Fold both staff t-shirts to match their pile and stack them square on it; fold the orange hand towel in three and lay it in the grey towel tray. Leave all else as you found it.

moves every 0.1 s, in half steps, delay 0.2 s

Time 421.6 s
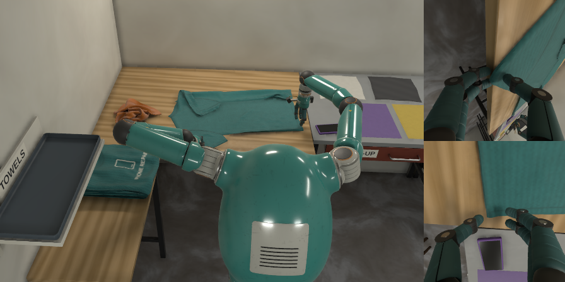C540 R614805665500600500493500600038t500472646i512527647m488527647e646743596 L495820620530578555504441581034t500529645i512477647m488479647e427736548

hold
L501502503
hold
hold
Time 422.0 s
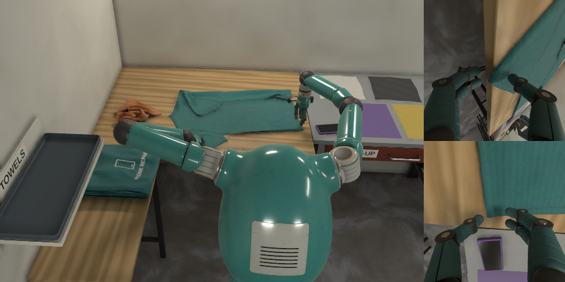C540 R614804665500600500493500600038t500472646i512527647m488527647e645743596 L495820620530578555504441581047t500533646i512468647m488469647e427736549

hold
L500502500
L501506503
L501508503500502500500
L501508503
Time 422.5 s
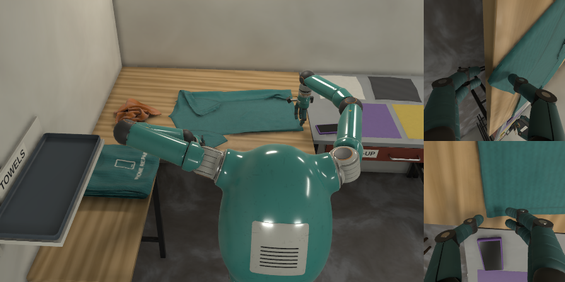C540 R614804665500600500493500600038t500472646i512527647m488527647e645743596 L495821621530578555504441581048t500533646i512468647m488468647e427737549

hold
hold
hold
L499502502
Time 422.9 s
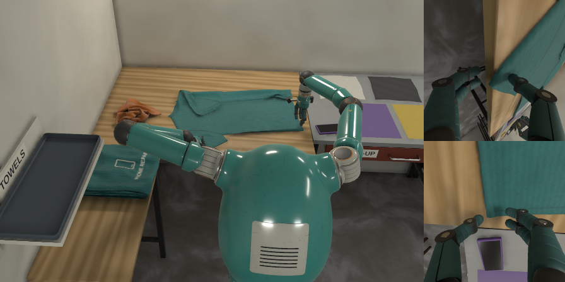C540 R614804665500600500493500600038t500472646i512527647m488527647e645743596 L495822621531578555505441581048t500533646i512468647m488468647e427737550

L501502503
L502504501
L502504501
hold
hold
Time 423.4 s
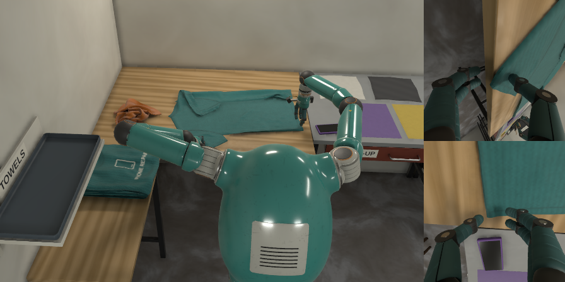C540 R614804665500600500493500600038t500472646i512527647m488527647e645743596 L495822621531578555505441580048t500534646i512468647m488468647e427738550

hold
L501504503t500498499
hold
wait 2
Lt500498500
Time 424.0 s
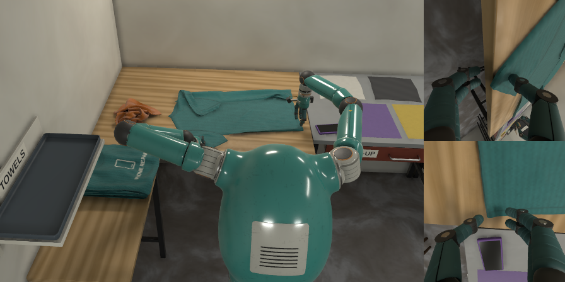C540 R614804665500600500493500600038t500472646i512527647m488527647e645743596 L496822622531577555505441580048t500533645i512468647m488468647e427738550

hold
L500504500t500498501
hold
hold
L500506500
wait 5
L499504494
L498504489
L500506486t500497500
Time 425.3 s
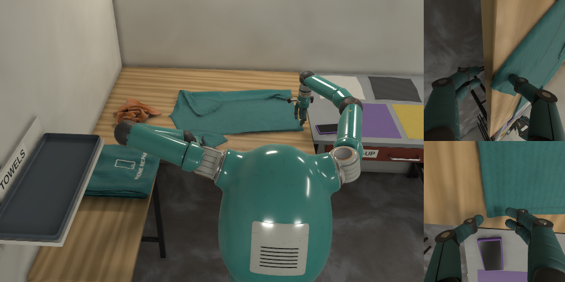C540 R614805665500600500493500600038t500472646i512527647m488527647e645743596 L495822621531577556505440580049t500534646i512468647m488468647e427738550

L500506486t500496499
L498504484
L498504484t500495499
L498506484t500494499
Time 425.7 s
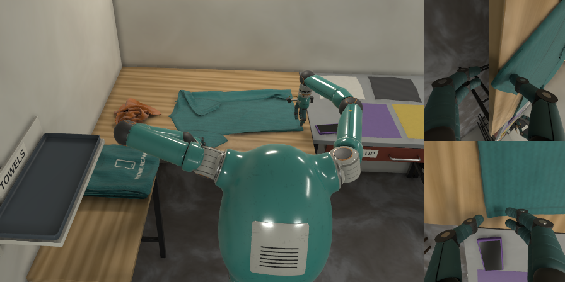C540 R614804665500600500493500600038t500472646i512527647m488527647e646743596 L495822618531577555505440580049t500535646i512468647m488468647e427737549

L497506486
L497504486
L497504486t500494499
Lt500494499
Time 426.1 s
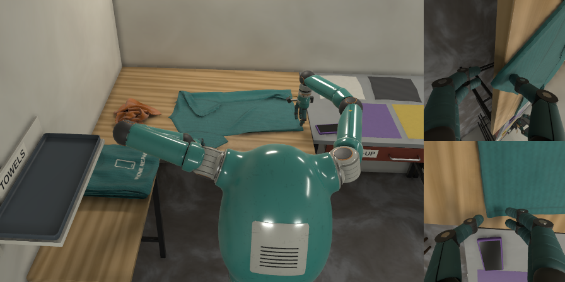C540 R614804665500600500493500600038t500472646i512527647m488527647e646743596 L495822616531577556505440580049t500535646i512468647m488468647e426736547

Lt500493499
L499506497
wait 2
L498502499t500498500i500506500m500505500
L500500500t500499500
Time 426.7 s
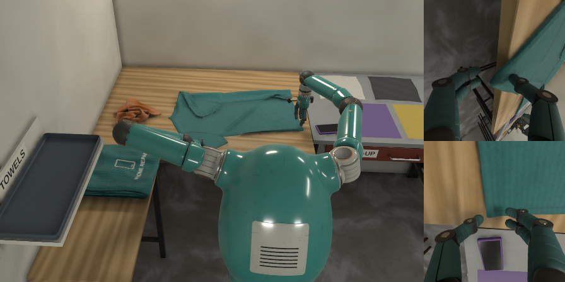C540 R614804665500600500493500600038t500472646i512527647m488527647e645743596 L495822615531577556505440580049t500534645i512468647m488468647e426735547

L499496502t500499500m500505500
L499494504t500499500i500506500m500505500
L499494504t500500499i500506500m500505500
L499494504498500499500t500501500i500506500m500505500
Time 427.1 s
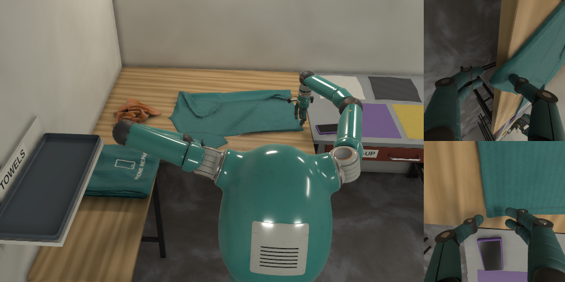C540 R614805665500600500493500600038t500472646i512527647m488527647e645743597 L495822616531578555505441581043t500534646i512473647m488473647e427735547

L499492504i500506500m500505500
L499492504i500506500m500505500
L501492503i500506500m500505500
L501492503500498500500i500506500m500505500
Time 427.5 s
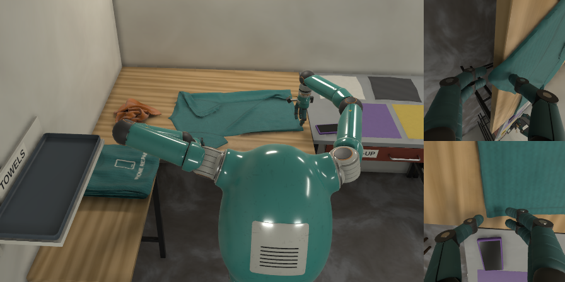C540 R614804665500600500493500600038t500472646i512527647m488527647e645743596 L495820616531578554505442581038t500535645i512480647m488479647e427734546

L501492503i500506500m500505500
L499494504i500506500m500505500
L499494504i500506500m500505500
L499494504i500506500m500505500
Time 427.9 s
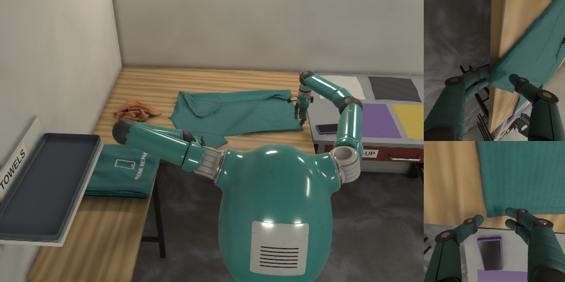C540 R614804665500600500493500600038t500472646i512527647m488527647e646743596 L495818617530578555504442581031t500535645i512488647m488485647e427734546

L499492504i500506500m500505500
L501492503i500506499m500505500
Li500501499m500505500
Lm500505500
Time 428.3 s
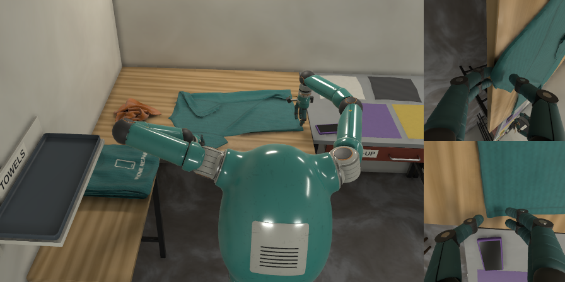C540 R614804665500600500493500600038t500472646i512527647m488527647e645743596 L495817618530578555504442581026t500535645i512492648m488490647e427733546

Li500501499m500505500
Lm500505500
Lm500505500
Lt500494499i500506498m500504498
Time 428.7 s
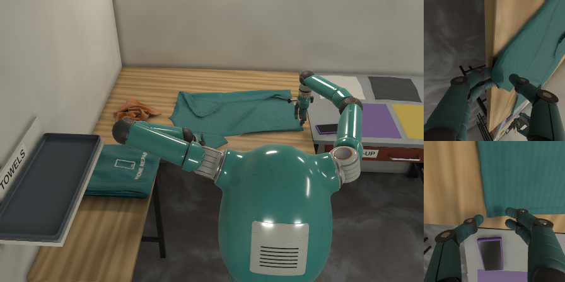C540 R614804665500600500493500600038t500472646i512527647m488527647e645743596 L495817618530578555504442581024t500535645i512492647m488495647e427733546

Lt500493499
Lm500502498
Lt500496500i500507498m500502500
Lt500497500m500502500
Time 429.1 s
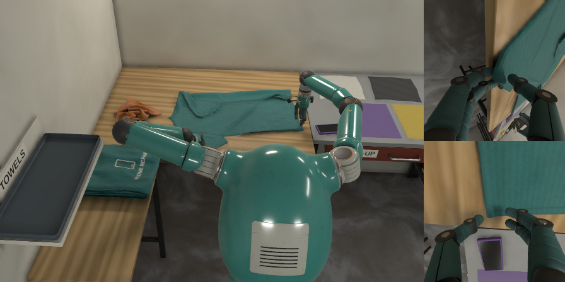C540 R614804665500600500493500600038t500472646i512527647m488527647e645743596 L495817618530578555504442581015t500529645i512493647m488500645e427733546

Li500507498
Lt500497499i500508497m500503499
hold
hold
Lt500499500i500508497
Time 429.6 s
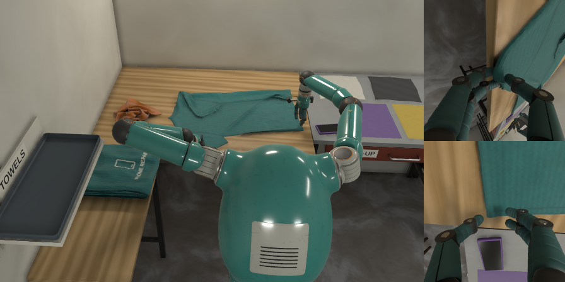C540 R614804665500600500493500600038t500472646i512527647m488527647e645743596 L495817618530578554504442581010t500526644i512494647m488502645e427733546

hold
hold
Lt500499500i500508497
hold
Li500509497
hold
hold
Lt500499500
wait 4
Li500509497
hold
hold
L500496507t500499500
L500492507
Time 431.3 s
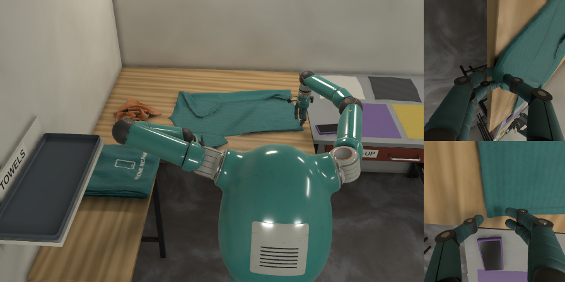C540 R614804664500600500493500600038t500472646i512527647m488527647e645743596 L495817617530578554504442582006t500523644i512495648m488503644e427733546

L501490510
L502490511i500510496
L501490513t500499500
L502492516
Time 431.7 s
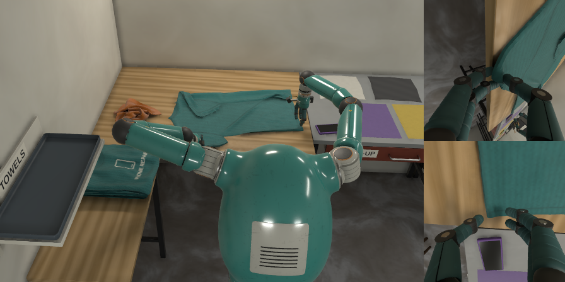C540 R614804664500600500493500600038t500472646i512527647m488527647e645743597 L495816618530579554504443582007t500523644i512492650m488503644e427732546

L501494517
L502494518
L502496518
hold
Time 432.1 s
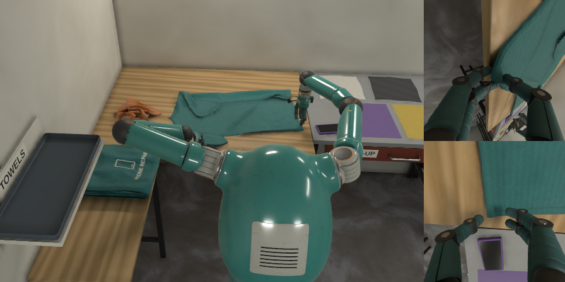C540 R614804664500600500493500600038t500472646i512527647m488527647e645743596 L495815619530579553503443582009t500522644i512487651m488503644e427732546

hold
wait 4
L502498511
L502496508
L501494506
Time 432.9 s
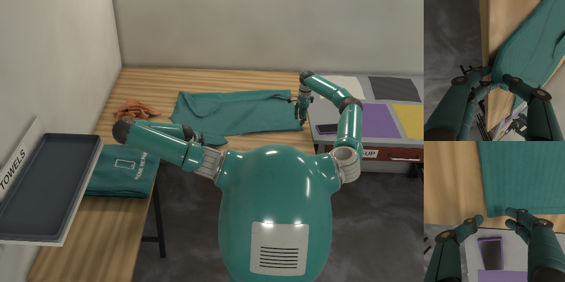C540 R614804664500600500493500600038t500472646i512527647m488527647e645743596 L495815619530579553504443582010t500522644i512487651m488503644e427732546

L501492506
L501490506
L501488506
L500492500t500499500i500509496m500501500
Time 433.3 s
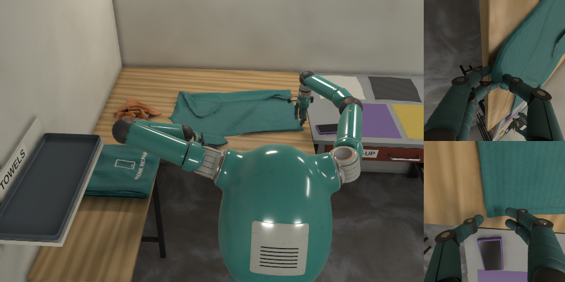C540 R614804665500600500493500600038t500472646i512527647m488527647e646743596 L495813620530578554504442581003t500522644i512500647m488503644e427732545

L500492500t500498499m500502499
L499492502t500497499i500503498
L501494503t500496499m500503499
L501496503t500496499i500503499m500503499
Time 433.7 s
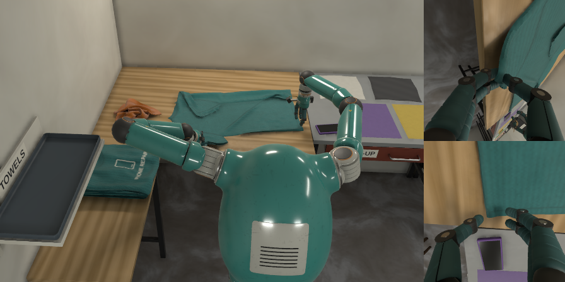C540 R614804665500600500493500600038t500472646i512527647m488527647e646743597 L495812620530578555504442581000t500521644i512505644m488504644e427731545

Lt500495499i500503499m500504499
Lt500494499m500505498
Lt500494498i500503498
Lt500494498
Lt500494498
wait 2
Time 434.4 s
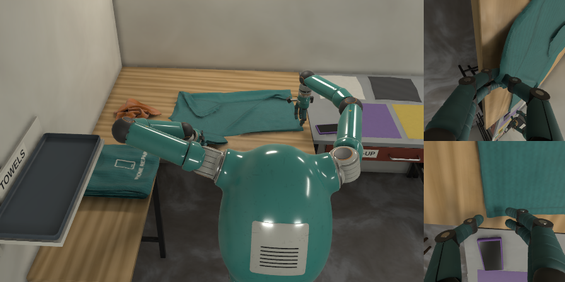C540 R614805665500600500493500600038t500472646i512527647m488527647e645743596 L495811620530578555504442581000t500520644i512505644m488504645e427731545

R499510504
R496522509500498500500
R496530514
R497530515501498498500
R497528512
R498526511498498499500
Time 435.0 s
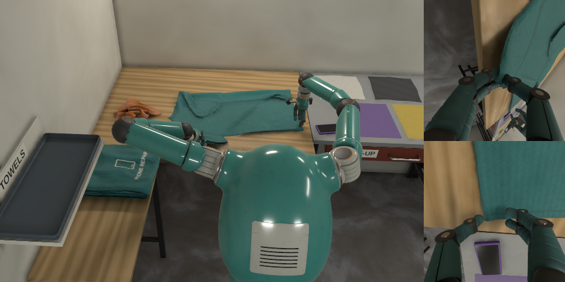C540 R613809667500600500492500600038t500472646i512527647m488527647e642746598 L495811620530578555504442581000t500520644i512505644m488504645e427731545

R498514506
R499504502
hold
hold
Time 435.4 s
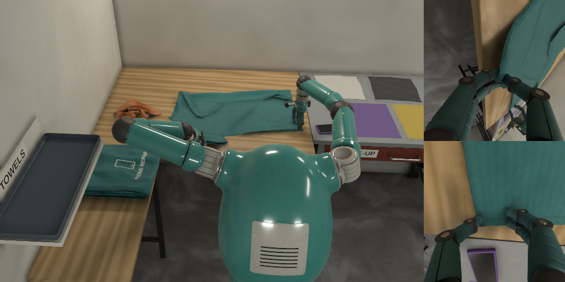C540 R613813668500600499491501600038t500472646i512527647m488527647e638749599 L495811620530578555504442581000t500520644i512505644m488504645e427731545

R500500500
R500502500
R500506500
R500508500
R500508500
R500508500
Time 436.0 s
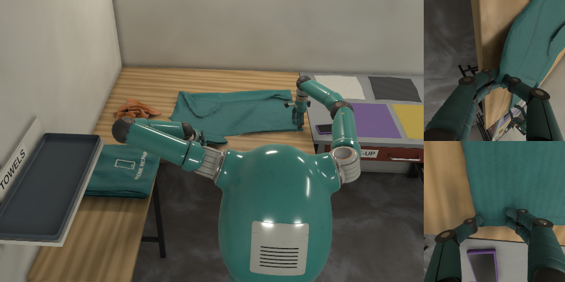C540 R613814668500600499491501600038t500472646i512527647m488527647e638749599 L495811620530578555504442581000t500520644i512505644m488504645e427731545

R500508500
R500508500500500500500
L500500500
hold
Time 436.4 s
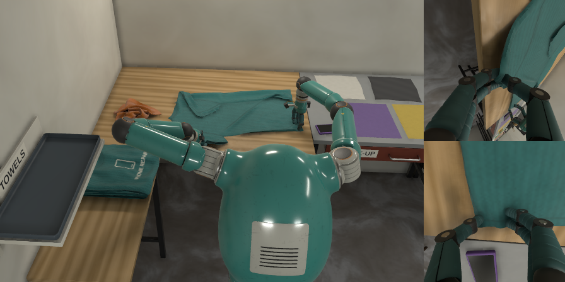C540 R613815669500600500491500600037t500472646i512526646m488526646e638749599 L495811620530578555504442581000t500520644i512505644m488504645e427731545

hold
Ri500502500
hold
Rm500502500
hold
Rt500504500i500498501m500497501
R499508502t500505500i500496501m500496501
R499508504
R499508504t500505500i500495500m500495500
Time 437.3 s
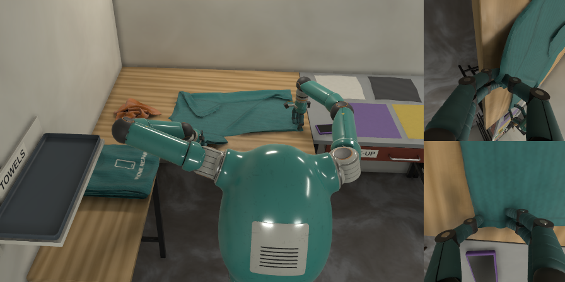C540 R613815669500600500491500600032t500475645i512524647m488524647e638750599 L495811620530578555504442581000t500520644i512505644m488504645e427731544

R501508503t500505500i500495500m500495500
R501508503t500505500i500495500m500495500
R499508504t500505500i500495500m500495500
R499508504t500505500i500495500m500495500
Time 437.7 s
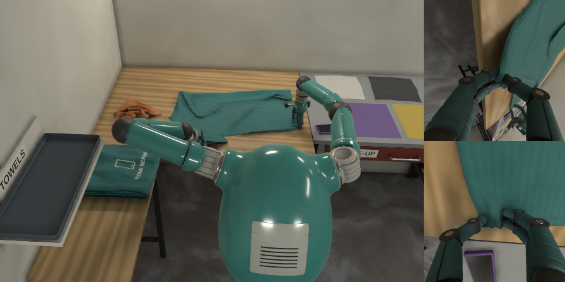C540 R613815670500600500491500600023t500480645i512520646m488520646e636750599 L495811620530578555504442581000t500520644i512505644m488504645e427731544

R499508504t500505500i500496500m500496500
R499508504t500505500i500496500m500496500
R499508504t500505500i500496500m500496500
R499508504t500505500i500496500m500496500
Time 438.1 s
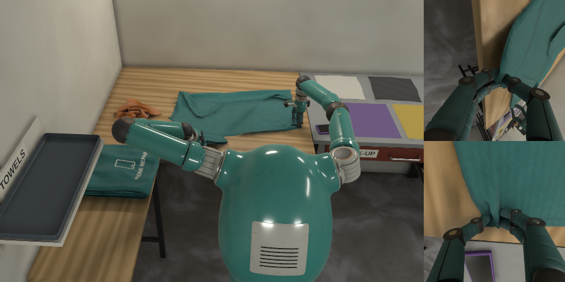C540 R613815671500600500491500600013t500485645i512515646m488515646e634751600 L495811620530578555504442581000t500520644i512505644m488504645e427731544

R499506504t500505500i500496500m500496500
R499508504t500505500i500496500m500496500
R499508504t500505500i500496500m500496500
Rt500501500i500496500m500496500
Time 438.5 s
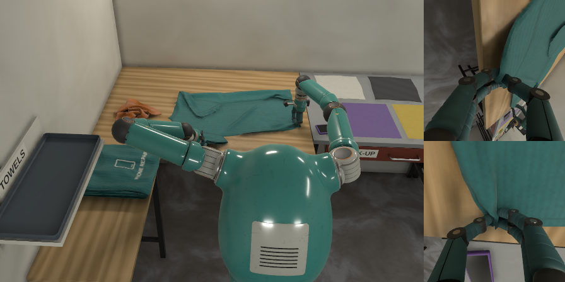C540 R613815672500600500491500600005t500489646i512511646m488511646e631751600 L495811620530578555504442581000t500520644i512505644m488504645e427731544

Rt500500499i500495500m500495500
R499508502i500495500m500495500
Ri500494500m500495500
Rt500501500i500494500m500494500
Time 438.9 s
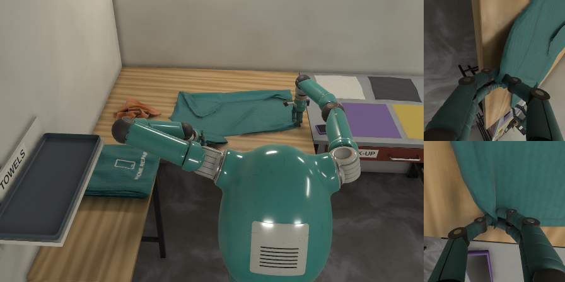C540 R612815673500600500491500600003t500488646i512508647m488508647e630751600 L495811620530578555504442581000t500520644i512505644m488504645e427731544

Rt500501500i500494500m500494500
Ri500498499m500493499
Rt500508497i500494497m500494497
Rt500518492i500486493m500487493
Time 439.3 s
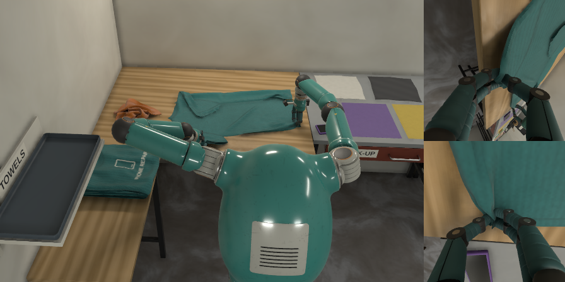C540 R612814673500600500491500600002t500487646i512506647m488505648e630751600 L495811620530578555504442581000t500520644i512505644m488504645e427731544

Rt500526486i500480489m500481489
Rt500528485i500478489m500479489
Rt500527485
Ri500479489 L501498503497498501500
R501506498 L500488507496494502500
R501504498 L498478513494492506500
R501500498 L499470516490490508500
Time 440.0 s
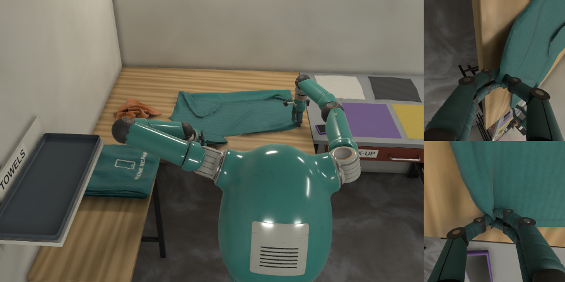C540 R612815673500600500491500600000t500488646i512505647m488505647e630751600 L495810620529579554503443582000t500520644i512505644m488504645e427731545

R499498497 L498468518490488508500
R499496497 L498466521489486509500
R501494498 L499466523489484509500
L498464525488484511500
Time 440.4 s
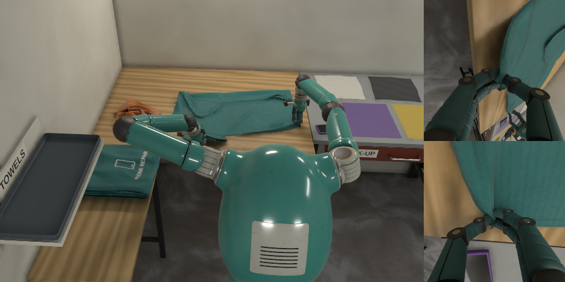C540 R612814672500600500491500600000t500488646i512505647m488505647e631751600 L494803624520584550499449586000t500519644i512505644m488504645e428732549

R500496500 L497464527486486510500
R500494500 L499464531485490509500
R500494500 L498466532485492509500
R500496500 L498470532485494509500
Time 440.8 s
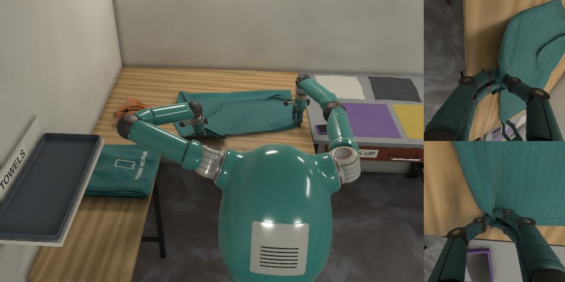C540 R613813672500600500491500600000t500488646i512505647m488505647e631750600 L494796630509590542493458591000t500519644i512505644m488504645e430735558

R500496500 L498472532485496509500
L498476532486496507500
R500498500 L499478531487496508500e526500541
L500482526490496508500
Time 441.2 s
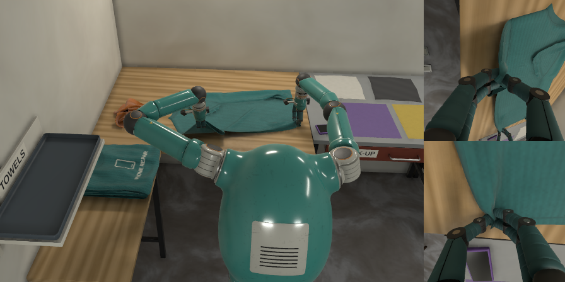C540 R613812672500600500491500600000t500488646i512505647m488505647e631750600 L493790636502595532492469595000t500519644i512505644m488504645e435738569

R500498500 L498484521492496504500
L500494512
L499498504499500502500
hold
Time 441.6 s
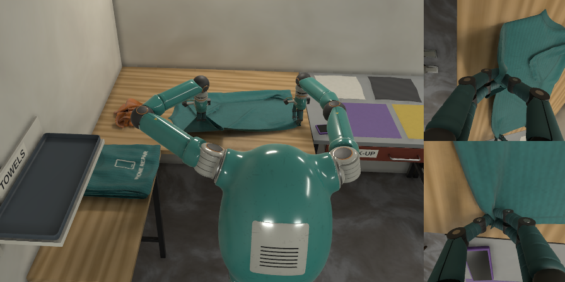C540 R613812672500600500491500600000t500488646i512505647m488505647e631749600 L493787640498597526491474596000t500519644i512505644m488504645e439738575

hold
hold
hold
hold
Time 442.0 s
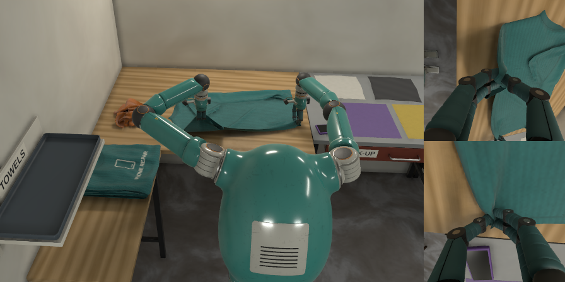C540 R613812672500600500491500600000t500488646i512505647m488505647e631749600 L493787641498597526492474596000t500519644i512505644m488504645e440738575

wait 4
R499496502504500501500 L498494511
R499492504507500500500 L497486522
R501490506509500501500 L498480532503500499500
R500490507509500501500 L497478537
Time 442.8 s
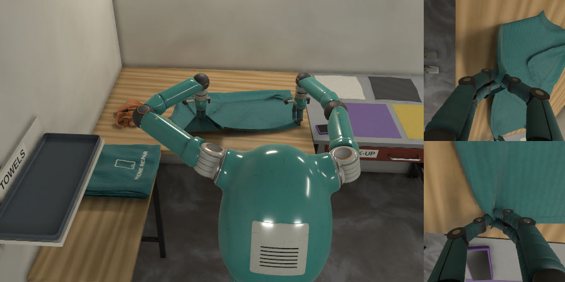C540 R612811673500600503491497600000t500488646i512505647m488505647e634749600 L492785644498597526492474596000t500519644i512505644m488504645e440738576

R499488509512500500500 L496478538504500501500
R499486509513500502500 L496478543504500501500
R499488509513500502500 L495482547504498501500
R500490512513500502500 L496484550504498501500
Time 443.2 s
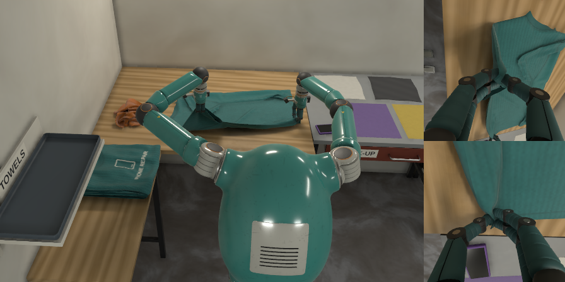C540 R612808675499599512491488599000t500488646i512505647m488505647e639746598 L491780653498596528492472595000t500519644i512505644m488504645e444738580

R498492513511500502500 L496490550504500501500
R497492515511500502500 L495494552
R497492515511500502500 L495496552
R499492516509500501500 L495496552
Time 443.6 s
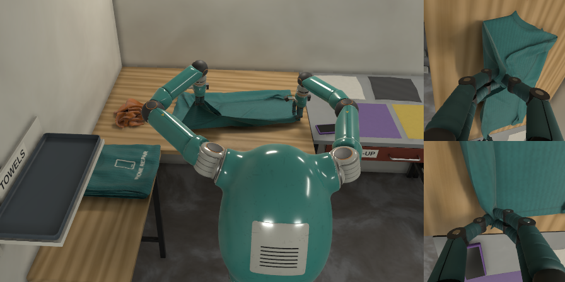C540 R612806678498598520491479597000t500488646i512505647m488505647e643745598 L490778664498595530491470595000t500519644i512505644m488504645e449739585

R500494514509500501500 L495496552
R499496516509500501500 L496498550
R500498514507500500500 L496498546
R497498515507500500500 L496500543
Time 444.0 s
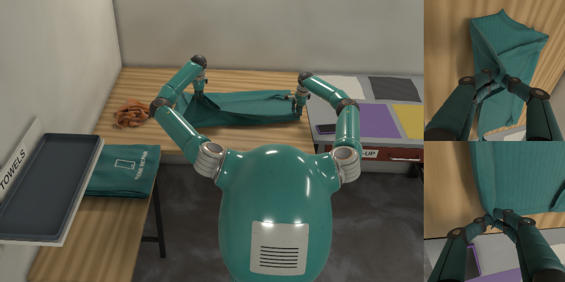C540 R612805682497596527492473596000t500488646i512505647m488505647e643745597 L489777674498595530491470595000t500519644i512505644m488504645e456740592

R498498513507500500500 L496498538
R500498512507500500500 L498500532
L498500518
L498500506
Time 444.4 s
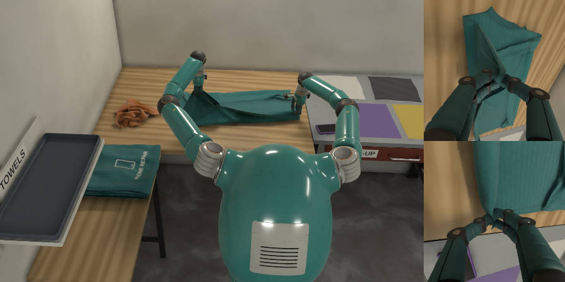C540 R611804684498595531492469595000t500488646i512505647m488505647e643745597 L489778682498595530491470595000t500519644i512505644m488504645e463740596

R500500500
hold
hold
hold
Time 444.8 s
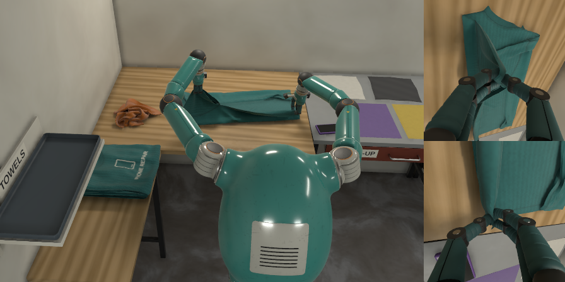C540 R612804684498595531492468595000t500488646i512505647m488505647e643745597 L489777682498595531491469595000t500519644i512505644m488504645e464740597

R499500497
L501500496 B502500500
R502500494 L500500493 B503500500
R500500493 L500500493 B504500500
